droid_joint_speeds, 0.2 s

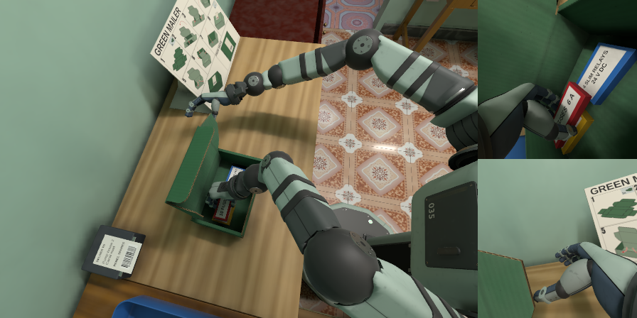R joints 96 35 45 61 -23 -9 2, 724 -175 928, 27 88 -40, 96 -25 11, 70, tips 13 -2 105, 18 80 106, 3 81 105, -10 81 102. L joints 111 -13 44 72 61 5 -11, 591 32 832, 1 33 -95, -100 0 -1, 38, tips 13 -7 105, 17 -57 105, 4 -58 104, -11 -54 101. Torso joints 657. Base. Camera 450 150 1510, 18 -36 -92, -95 -29 -7

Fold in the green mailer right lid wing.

[0.01, -0.02, 0.00, 0.02, 0.01, 0.03, 0.00, 0.13, 0.000, 0.000, 0.000, 0.000, 0.000, 0.000, 0.000, 0.000, 0.000, 0.000, 0.000, 0.000, 0.00, -0.01, 0.00, -0.01, 0.00, 0.00, 0.00, 0.71, 0.000, 0.000, 0.000, 0.000, 0.000, 0.000, 0.000, 0.000, 0.000, 0.000, 0.000, 0.000, 0.000, 0.000, 0.000, 0.00]
